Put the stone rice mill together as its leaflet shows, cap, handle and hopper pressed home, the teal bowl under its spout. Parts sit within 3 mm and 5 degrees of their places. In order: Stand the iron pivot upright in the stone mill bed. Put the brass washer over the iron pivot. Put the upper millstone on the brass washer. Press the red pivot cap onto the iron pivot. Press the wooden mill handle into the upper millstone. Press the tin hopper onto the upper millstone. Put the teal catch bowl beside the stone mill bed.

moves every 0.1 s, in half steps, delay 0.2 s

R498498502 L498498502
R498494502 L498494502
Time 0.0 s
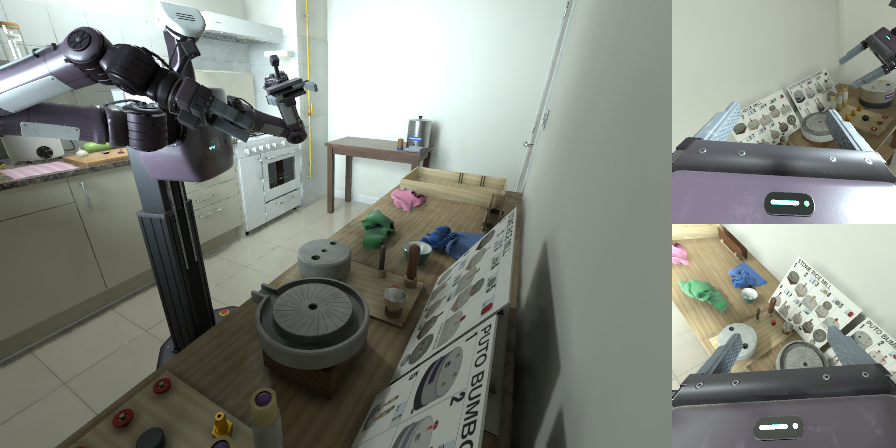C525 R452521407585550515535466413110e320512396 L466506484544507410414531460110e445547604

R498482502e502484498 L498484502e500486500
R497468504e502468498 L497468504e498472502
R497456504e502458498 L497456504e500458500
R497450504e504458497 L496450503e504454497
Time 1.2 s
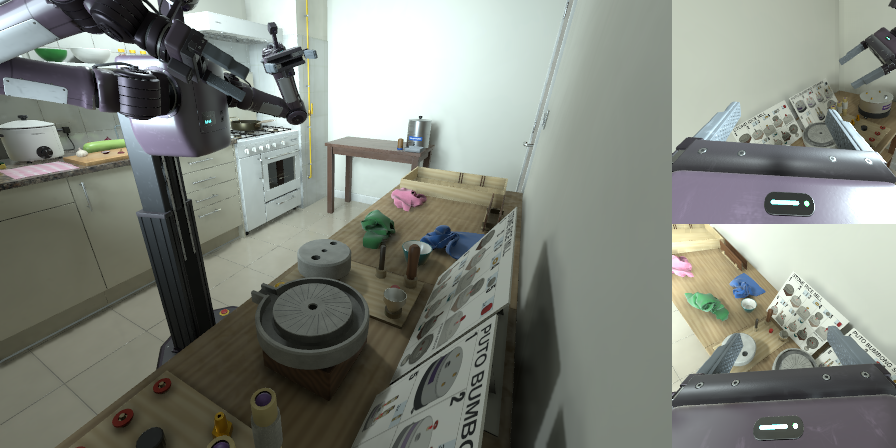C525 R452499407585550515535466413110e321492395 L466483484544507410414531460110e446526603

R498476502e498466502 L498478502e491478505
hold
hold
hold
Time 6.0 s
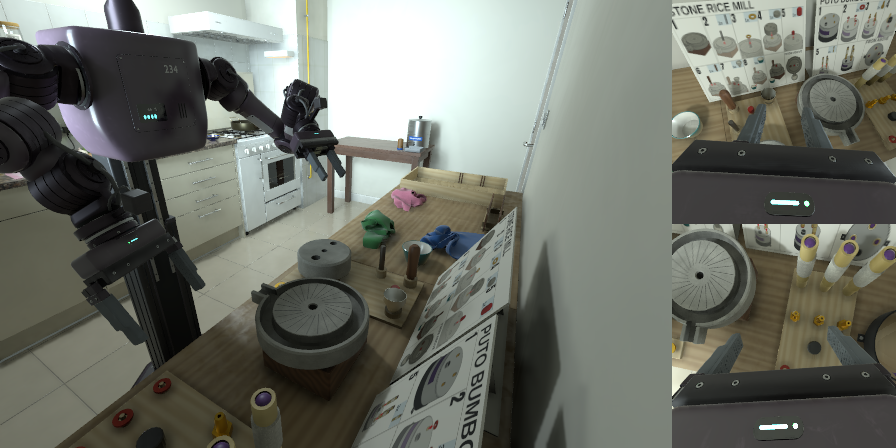C525 R438577337549586488477500403110e330508330 L496552430550564441425498434045e450544536

R500500502 L542582534515474520500e522490487
L544580536516474518500
L546580536516474518500
L544580532515476520500
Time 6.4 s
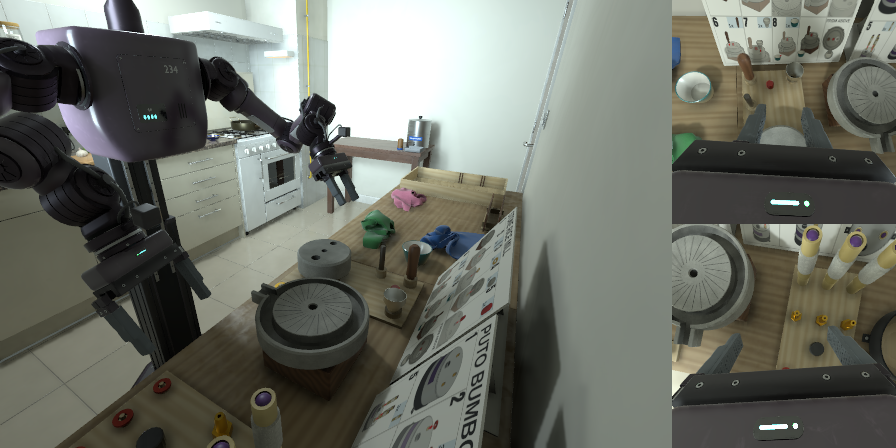C525 R439580336548587488476500403110e333510330 L506571437548578460440496420045e452543533

L546578530515478520500
L551578527514480516500
L549570523511484511500
L538548515
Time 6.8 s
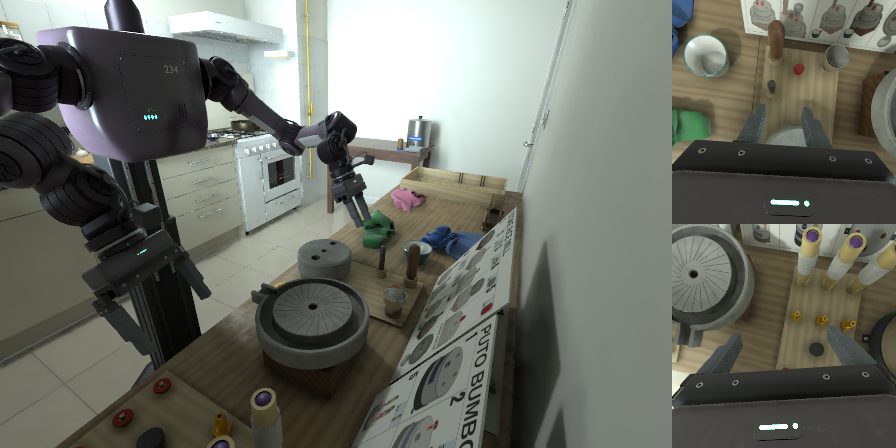C525 R440580336548587488476500403110e333511330 L517589444541588478456498410045e456544527

L523526507502498500500
L509508505
hold
hold
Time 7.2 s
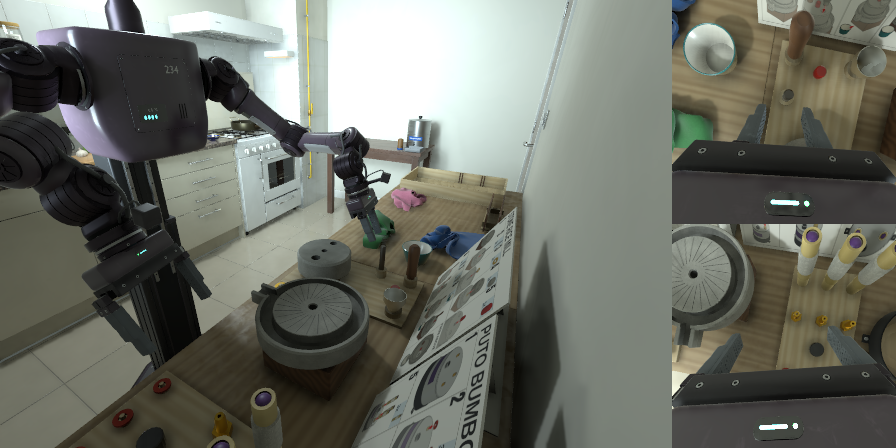C525 R440580336548587488476500403110e333510330 L525599447539591484461500408045e457544522

hold
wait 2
R497498504
hold
hold
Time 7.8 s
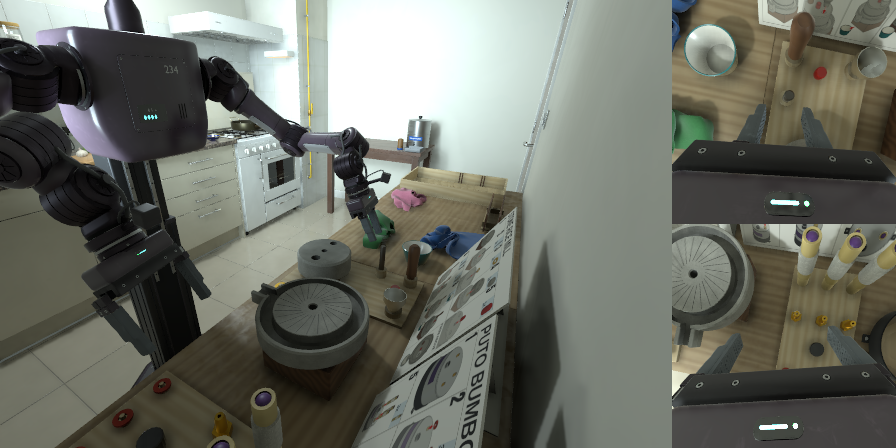C525 R439580336548587488476500403110e333510330 L525599447539591484461500408045e457544522

R498498502 L498498502
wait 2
L502510498
L509526491
L514540486
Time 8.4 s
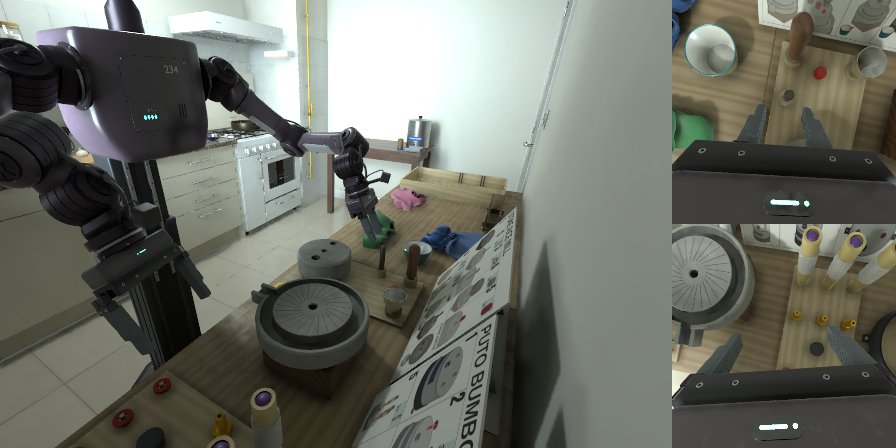C525 R439580337548587488476500403110e332510330 L525599447539591484461500408045e457544522

L516546486498498500500
L518548488
L519548490
L515540494
